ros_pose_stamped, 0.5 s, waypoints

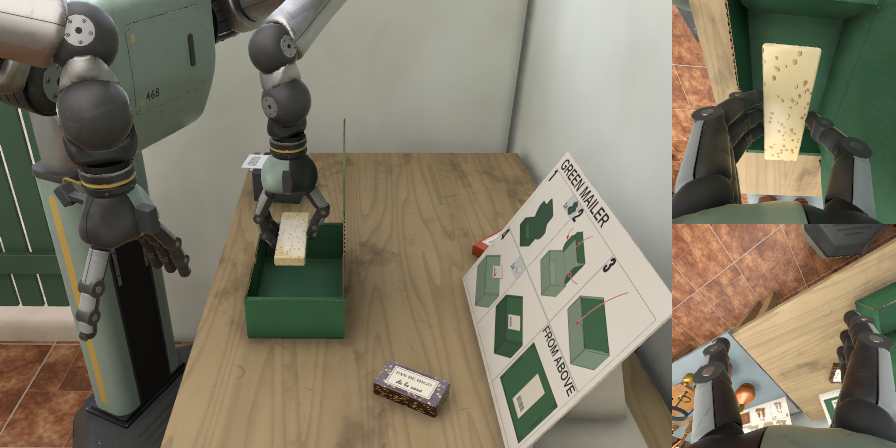R 383 -417 1002, 0 0 -100, 0 100 0, 126, tips 0 -75 145, 23 74 147, 0 74 147, -23 74 147. L 416 -74 914, 0 0 -100, 91 42 0, 45, tips 0 33 145, 23 -29 147, 0 -29 147, -23 -30 147. Base. Camera 890 -877 1465, -38 78 -50, 90 43 0
right_pose: {position: {x: 0.3832, y: -0.4167, z: 1.0021}, orientation: {x: 0.000, y: -1.000, z: -0.001, w: 0.001}}
right_gripper: {position: 0.1261}
right_thumb: {thumb_x: 0.0000, thumb_y: -0.0753, thumb_z: 0.1451}
right_index: {index_x: 0.0230, index_y: 0.0736, index_z: 0.1467}
right_middle: {middle_x: 0.0000, middle_y: 0.0736, middle_z: 0.1467}
right_ring: {ring_x: -0.0230, ring_y: 0.0736, ring_z: 0.1467}
left_pose: {position: {x: 0.4155, y: -0.0735, z: 0.9137}, orientation: {x: 0.538, y: 0.843, z: -0.001, w: 0.001}}
left_gripper: {position: 0.0449}
left_thumb: {thumb_x: 0.0000, thumb_y: 0.0331, thumb_z: 0.1448}
left_index: {index_x: 0.0230, index_y: -0.0295, index_z: 0.1466}
left_middle: {middle_x: 0.0000, middle_y: -0.0295, middle_z: 0.1467}
left_ring: {ring_x: -0.0230, ring_y: -0.0295, ring_z: 0.1467}
base: {forward: 0.0000, left: 0.0000, turn_left: 0.000}

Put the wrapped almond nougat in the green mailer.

right_pose: {position: {x: 0.3831, y: -0.4168, z: 1.0021}, orientation: {x: 0.000, y: -1.000, z: 0.000, w: 0.001}}
left_pose: {position: {x: 0.4246, y: -0.0693, z: 0.8486}, orientation: {x: 0.538, y: 0.843, z: -0.001, w: 0.001}}
left_gripper: {position: 0.0303}
left_thumb: {thumb_x: 0.0000, thumb_y: 0.0171, thumb_z: 0.1408}
left_index: {index_x: 0.0230, index_y: -0.0211, index_z: 0.1447}
left_middle: {middle_x: 0.0000, middle_y: -0.0211, middle_z: 0.1448}
left_ring: {ring_x: -0.0230, ring_y: -0.0212, ring_z: 0.1448}
base: {forward: -0.0002, left: 0.0000, turn_left: 0.000}
